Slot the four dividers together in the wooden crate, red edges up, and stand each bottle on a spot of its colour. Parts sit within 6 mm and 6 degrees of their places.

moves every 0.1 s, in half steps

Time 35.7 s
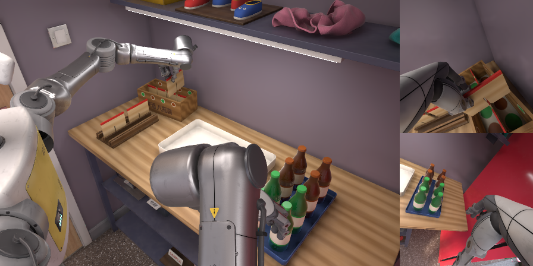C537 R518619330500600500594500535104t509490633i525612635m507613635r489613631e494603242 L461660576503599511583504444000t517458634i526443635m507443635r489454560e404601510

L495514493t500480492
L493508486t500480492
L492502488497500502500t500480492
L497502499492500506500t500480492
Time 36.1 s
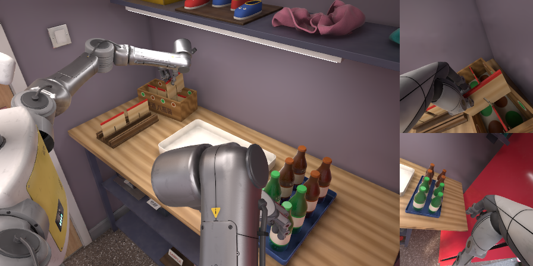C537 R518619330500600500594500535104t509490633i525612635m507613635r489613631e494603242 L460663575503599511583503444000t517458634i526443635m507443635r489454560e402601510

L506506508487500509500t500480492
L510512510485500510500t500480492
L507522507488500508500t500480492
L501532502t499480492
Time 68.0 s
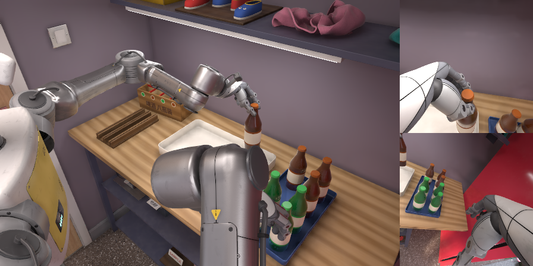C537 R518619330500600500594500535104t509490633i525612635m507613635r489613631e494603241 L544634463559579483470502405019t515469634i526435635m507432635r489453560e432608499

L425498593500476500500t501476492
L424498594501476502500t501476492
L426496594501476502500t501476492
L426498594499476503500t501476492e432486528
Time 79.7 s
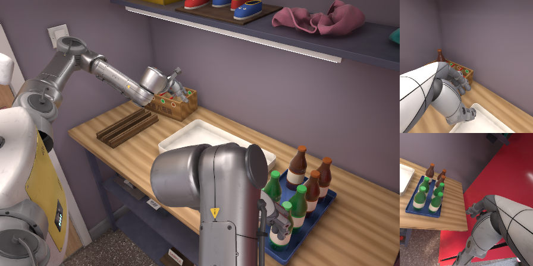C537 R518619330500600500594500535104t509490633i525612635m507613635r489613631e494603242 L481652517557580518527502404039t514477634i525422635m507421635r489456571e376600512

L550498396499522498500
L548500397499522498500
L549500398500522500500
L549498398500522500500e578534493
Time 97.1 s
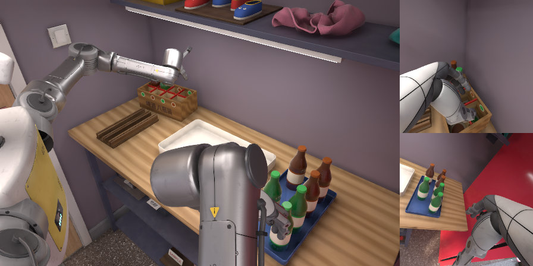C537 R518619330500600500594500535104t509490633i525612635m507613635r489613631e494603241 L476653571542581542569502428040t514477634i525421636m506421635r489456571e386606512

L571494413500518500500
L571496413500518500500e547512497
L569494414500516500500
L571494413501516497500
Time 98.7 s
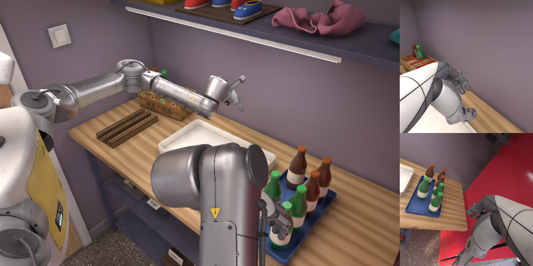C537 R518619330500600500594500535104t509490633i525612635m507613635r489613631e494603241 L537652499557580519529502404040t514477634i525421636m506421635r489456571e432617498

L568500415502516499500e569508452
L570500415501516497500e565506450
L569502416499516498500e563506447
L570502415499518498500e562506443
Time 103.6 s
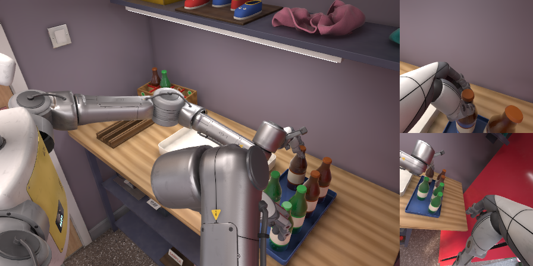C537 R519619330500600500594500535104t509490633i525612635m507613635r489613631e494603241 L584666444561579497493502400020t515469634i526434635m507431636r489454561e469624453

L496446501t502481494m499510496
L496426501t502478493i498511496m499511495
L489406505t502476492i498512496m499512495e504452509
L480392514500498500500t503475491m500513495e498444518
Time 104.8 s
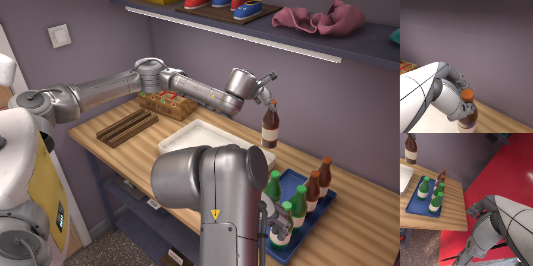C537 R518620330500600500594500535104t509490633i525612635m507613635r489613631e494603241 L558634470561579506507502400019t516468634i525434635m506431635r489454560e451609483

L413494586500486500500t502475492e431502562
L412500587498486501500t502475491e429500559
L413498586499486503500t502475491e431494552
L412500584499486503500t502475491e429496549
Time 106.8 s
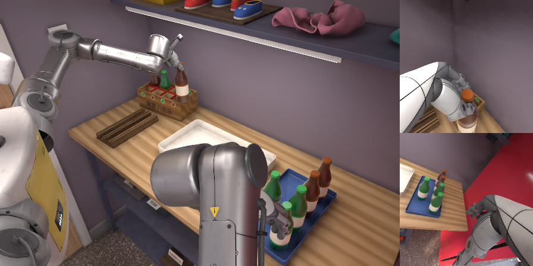C537 R518619330500600500594500535104t509490633i525612635m507613635r489613631e494603241 L472635558550581531551502414019t515468634i525434635m506431635r489454560e371592511

L412494577500486500500t501475491
L411494576501486502500t501475491
L413496574501488502500t501475491
L417498574500488500500t501475491
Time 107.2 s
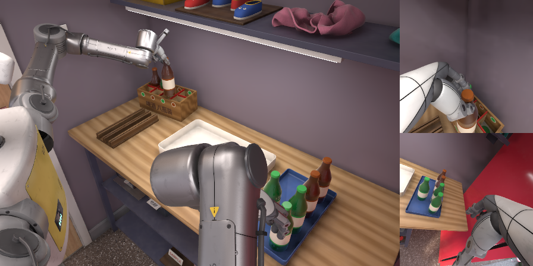C537 R518619330500600500594500535104t509490633i525612635m507613635r489613631e494603241 L455635574547581535558502419019t515468634i525434635m506431635r489454560e361586508

L426500565500488500500t501475491
L437500553501490502500t501475491
L449500540501492502500t501475491
L463496528502494499500t501475491
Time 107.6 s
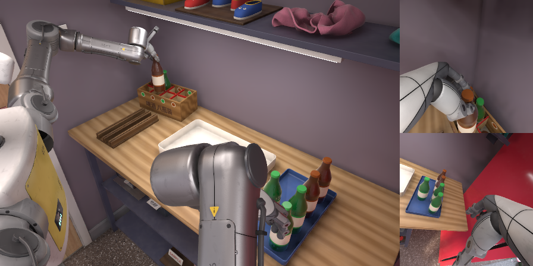C537 R518619331500600500594500535104t509490633i525612635m507613635r489613631e494603241 L441636587544581538564502423019t515468634i525434635m506431635r489454560e357583506

L477496516502496499500t501475491
Lt501475491
L496494498t501475491
Lt501475491
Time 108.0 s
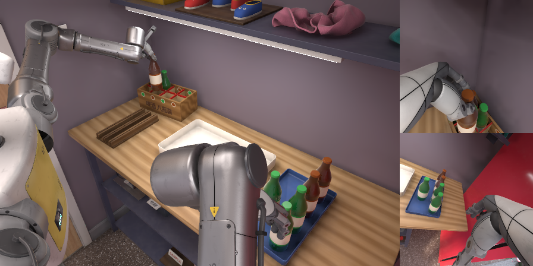C537 R518619330500600500594500535104t509490633i525612635m507613635r489613631e494603241 L439637590544581539565502424019t515468634i525434635m506431635r489454560e356583506

Lt501475491
Lt501475491
Lt501475491
Lt501475491
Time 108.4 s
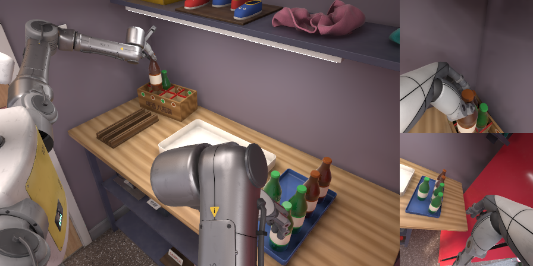C537 R518619330500600500594500535104t509490633i525612635m507613635r489613631e494603241 L439637590544581539565502424019t515468634i525434635m506431635r489454560e356583506

Lt500475491
Lt500475491
Lt500475491
L500492493t500475491
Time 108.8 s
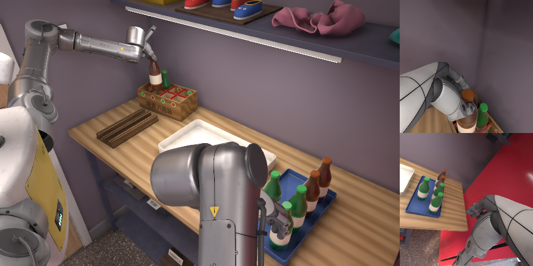C537 R518619331500600500594500535104t509490633i525612635m507613635r489613631e494603241 L439636590544581539565502424019t515468634i525434635m506431635r489454560e356583506

L500492490t500475491
Lt500475491
Lt500475491
Lt500475491
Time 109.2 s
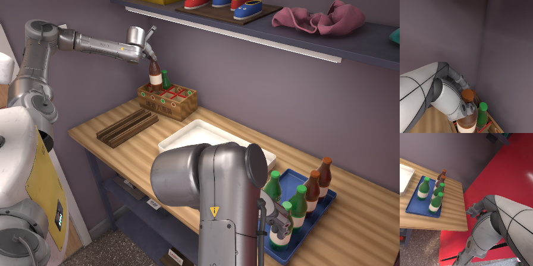C537 R518619330500600500594500535104t509490633i525612635m507613635r489613631e494603241 L439636589544581539565502424019t515468634i525434635m506431635r489454560e356583506

Lt500475491
L496498498t500475491
L494504499t500475491
L494510499t500475491
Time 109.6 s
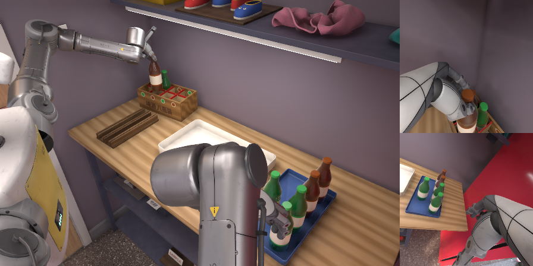C537 R518619330500600500594500535104t509490633i525612635m507613635r489613631e494603241 L439637589544581539565502424019t515468634i525434635m506431635r489454560e356583506

L496516498t500475491
L497520495t500475491
L497522495t500475491
L497514495t500475491
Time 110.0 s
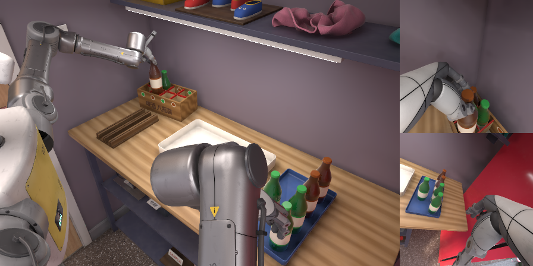C537 R518619331500600500594500535104t509490633i525612635m507613635r489613631e494603241 L438642590544581539565502424019t515468634i525434635m506431635r489454560e357585507

L498504497t500475491
Lt500475491
Lt500475491
Lt500475491
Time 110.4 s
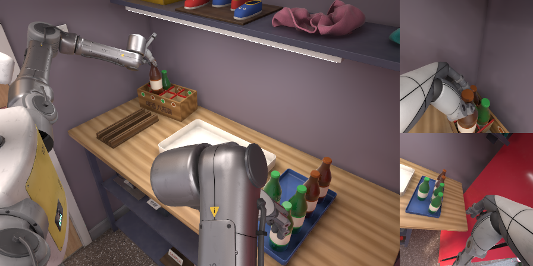C537 R518619330500600500594500535104t509490633i525612635m507613635r489613631e494603241 L438644590544581539565502424019t515468634i525434635m506431635r489454560e357585507

L497506495t500475491
L498530494t499475491e512512507
L499556496t499475491e516520509
L502570496500500500500t499475491
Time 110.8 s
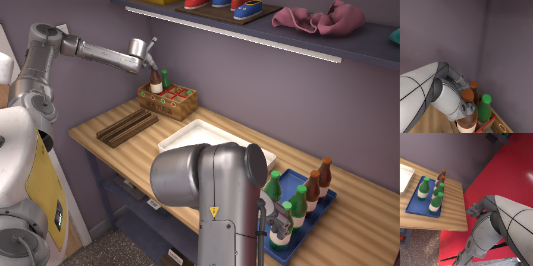C537 R518619330500600500594500535104t509490633i525612635m507613635r489613631e494603241 L438649589544581539565502424019t515468634i525434635m506431635r489454560e358587508

L499570496t499475491
L498552494t499475491
L497534495t499475491
L498524494t499475491
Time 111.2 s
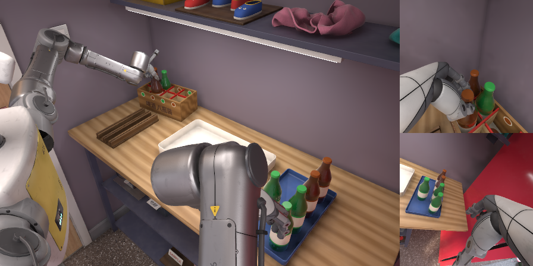C537 R518619331500600500594500535104t509490633i525612635m507613635r489613631e494603241 L439663590543581539565502424019t515468634i525434635m506431635r489454560e360592509

L498518494t499487496i499506498m500506497
L499508496t500501500i500501500m500501500
L498506497i500499500m500499500
hold
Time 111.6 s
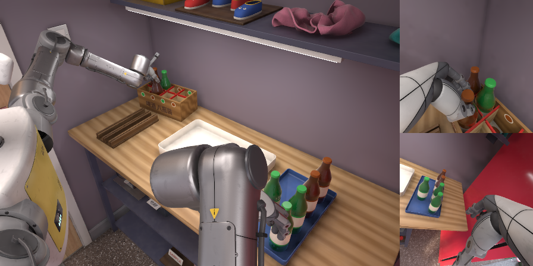C537 R518619330500600500594500535104t509490633i525612635m507613635r489613631e494603241 L439665589544581540565502424022t515471634i526433636m506431636r489454560e361594510

L496506498t500499500i500499500m500499500
Lt500500499i500499500m500498500
L498500497t499504500i500494500m500495500r500500501
Lt499507500i500489500m500491500r500502505
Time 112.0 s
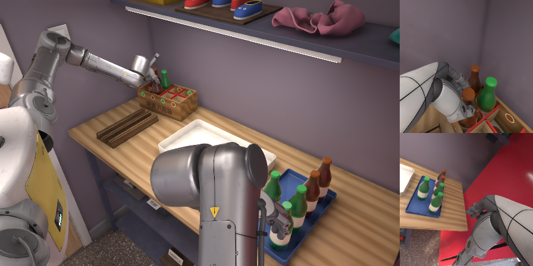C537 R518619330500600500594500535104t509490633i525612635m507613635r489613631e494603241 L439667589543581539565502424027t515472634i526431636m506428635r489454560e361594510

Lt499508500m500493500r500501506
Lt499504500r500501506
Lt500501500r500501506
L499484498t500498500r500501505
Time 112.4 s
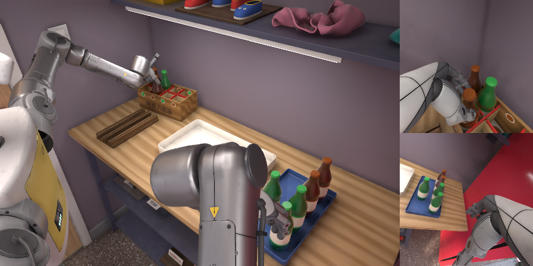C537 R518619330500600500594500535104t509490633i525612635m507613635r489613631e494603241 L439667589543581539565502424041t514479634i526421636m506421635r489456568e361594510

L499460498
L510442483500502500500t500499500
L529440458500506500500
L551454433500510500500
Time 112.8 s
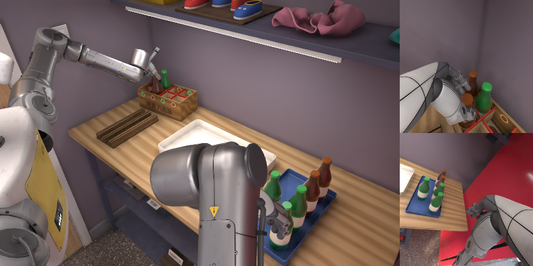C537 R518619330500600500594500535104t509490633i525612635m507613635r489613631e494603241 L440659587544581539564502424040t514477634i526421636m506421636r489456571e360590509

L565472419500514500500
L573486411500516500500m500502500
L574494410500516500500
L574494410501516497500
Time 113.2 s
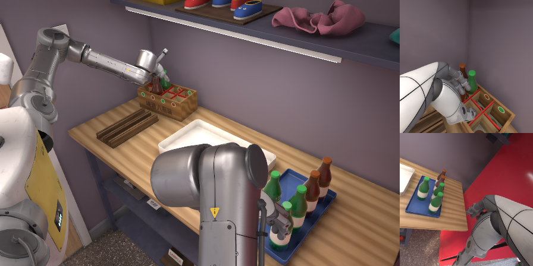C537 R518619330500600500594500535104t509490633i525612635m507613635r489613631e494603241 L456654569547581534556502417040t514477634i526421636m506421636r489456571e363592510

L573492411501516497500e536522510
L571492410499516498500e543522509
L571492410500516500500e550528509
L571494410500516500500e550532509
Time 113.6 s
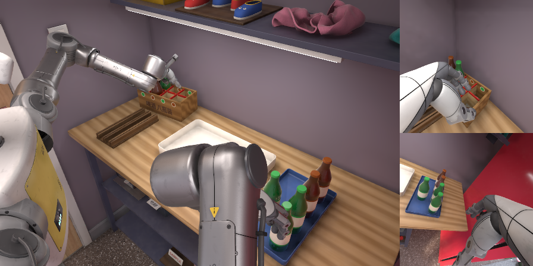C537 R518619330500600500594500535104t509490633i525612635m507613635r489613631e494603241 L471653550552581529546502411040t514477634i526421636m506422636r489456571e370596511

L574494410499516498500e556534508
L574496410499516498500e562536506
L571496410500516500500e566538504
L573494411500516500500e574536498
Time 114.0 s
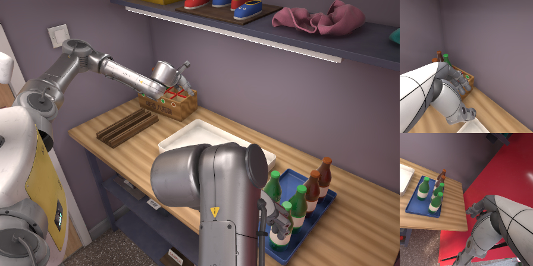C537 R518619330500600500594500535104t509490633i525612635m507613635r489613631e494603241 L487652532555580523536502407040t514477634i526421636m506422636r489456571e382603512

L571498410499516498500e577536498
L573496411501514497500e582534492
L571500413502514499500e581534488
L573498411500516500500e585532483
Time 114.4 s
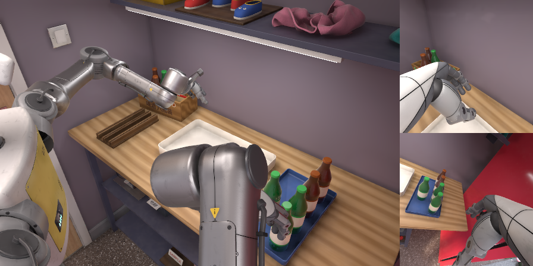C537 R518619330500600500594500535104t509490633i525612635m507613635r489613631e494603241 L500652516557580518528502404040t514477634i526421636m506422636r489456571e398610511

L571498410499516498500e583528479
L571498410499516498500e581526476
L573498411499516498500e586522470
L573498411500516500500e586520466
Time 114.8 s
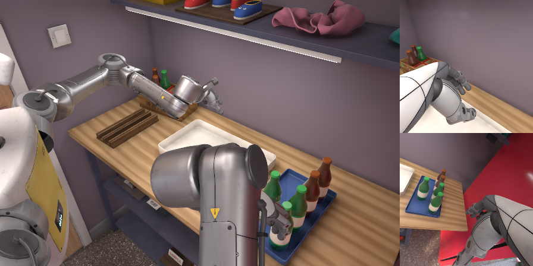C537 R518619330500600500594500535104t509490633i525612635m507613635r489613631e494603241 L516652497559580511517502401040t514477634i526421636m506422636r489456571e415615506

L571498410502516499500e585518461
L571498413501516497500e578518458
L571498413499516498500e576516455
L569500414499516498500e575514451
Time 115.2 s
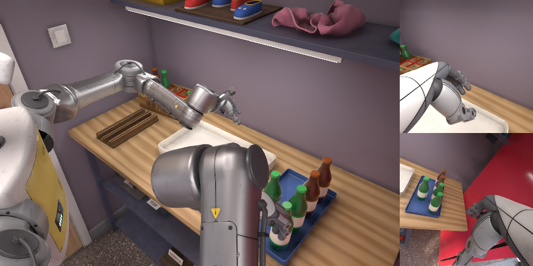C537 R518619330500600500594500535104t509490633i525612635m507613635r489613631e494603241 L533652476560580504504502400040t514477634i526421636m506422636r489456571e431618498

L571502413499516498500e575512446
L571500413501516497500e572508443
L571500413501516497500e574506437
L571500413501516497500e568504436
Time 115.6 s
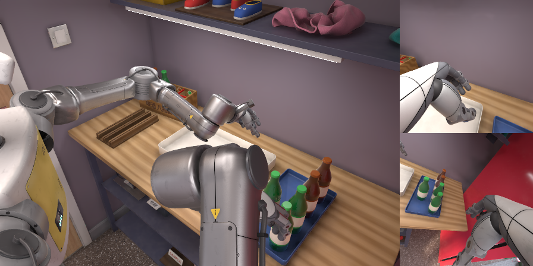C537 R518619330500600500594500535104t509490633i525612635m507613635r489613631e494603241 L547653460560580499495502400040t514477634i526421636m506422636r489456571e446620486

L571502413499516498500e564500434
L569502414499516498500e563498430
L569502414499514498500
L570502415501514497500
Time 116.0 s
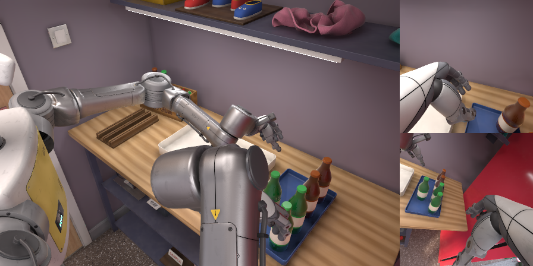C537 R518619330500600500594500535104t509490633i525612635m507613635r489613631e494603241 L564654439560580491483502402040t514477634i526421636m506422636r489456571e459620472

L572502414501516497500e553502415
L570504415499516498500e549498413
L569502416499516498500e545494411
L558502429501514497500e537498419
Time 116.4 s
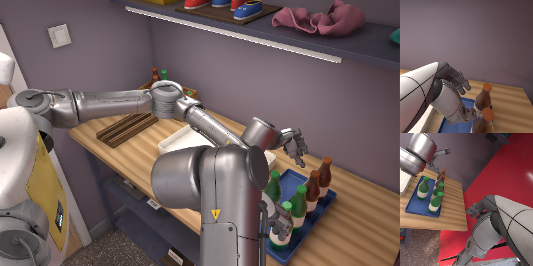C537 R518619330500600500594500535104t509490633i525612635m507613635r489613631e494603241 L579655421559579485472502404040t514477634i526421636m506422636r489456571e469619455

L543500446501510497500e527498433
L526498470
L509498492499502498500
L498498501
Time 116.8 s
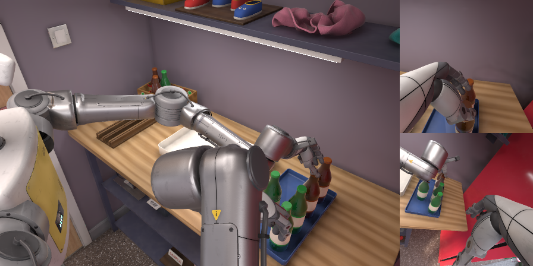C537 R519619330500600500594500535104t509490633i525612635m507613635r489613631e494603242 L586655412558579482467503405040t514477634i526421636m506422636r489456571e473618445

hold
hold
hold
hold
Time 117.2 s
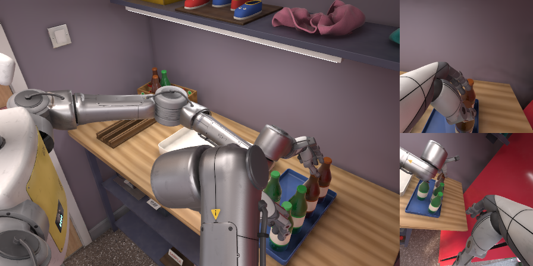C537 R518619330500600500594500535104t509490633i525612635m507613635r489613631e494603241 L586655413559579482467502406040t514477634i526421636m506422636r489456571e473618446

L496500505
L495500506
hold
hold
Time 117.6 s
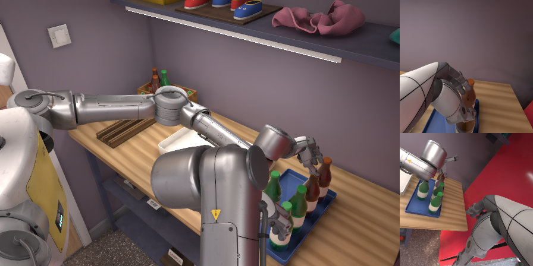C537 R518619330500600500594500535104t509490633i525612635m507613635r489613631e494603241 L586655413559579482467502406040t514477634i526421636m506422636r489456571e473619446

L497498502
hold
L496510501
L497530499
L496546498t501497500i500505500m500504500
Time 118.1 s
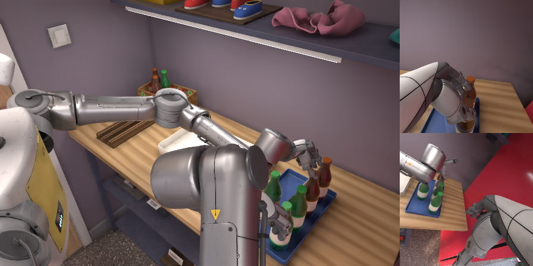C537 R518619330500600500594500535104t509490633i525612635m507613635r489613631e494603241 L586658413559579482467502406040t514477634i526421636m506422636r489456571e472621446

L496550498t501495500i500506500m500506500
L496538498i500506500m500506500
Lt501496500i500506500m500506500
L497500502t501496500i500506500m500506500
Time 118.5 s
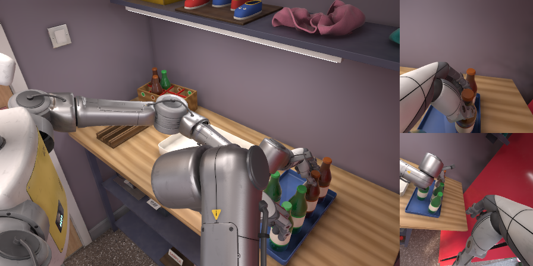C537 R519619330500600500594500535104t509490633i525612635m507613635r489613631e494603241 L586666413559579482467503406027t515472634i526429636m506428636r489456571e472625444

Lt501496500i500507499m500501499
Lt501496500i500507499
Lt500499500i500501500m500502499
Lt501491497i499505498m500508498r500500499
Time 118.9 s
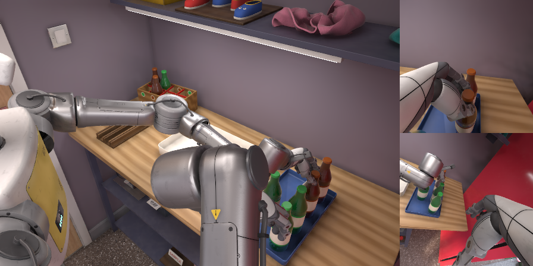C537 R518619330500600500594500535104t509490633i525612635m507613635r489613631e494603241 L586666413559579482467502406023t515470634i526433636m507429635r489456571e472625445

Lt502482495i498509497m500511497r500500497
Lt502478493i498511496m500512496
Lt502478493r500500497
Lt502478493i498511497m499512496r500500497
L496488501t502477492m499513495r500500497
